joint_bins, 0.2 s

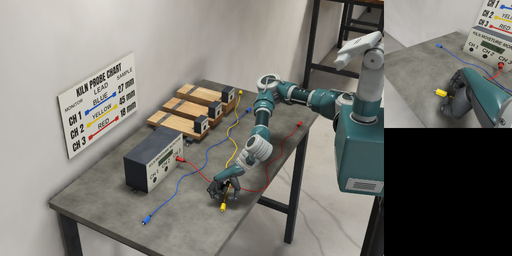R joints 80 39 -102 127 -149 63 -67, 456 42 861, -1 42 -91, 100 -1 -2, 15, tips 17 26 106, 17 68 108, 6 44 74, -10 40 66, -22 39 59. Torso joints 644. Base. Camera 323 1282 1957, 16 -83 -54, -98 -19 -1

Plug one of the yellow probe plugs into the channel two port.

122 122 126 123 121 128 131 39 128 128 128 128 128 128 128 128 128 128 128 128 128 128 128 128 128 128 128
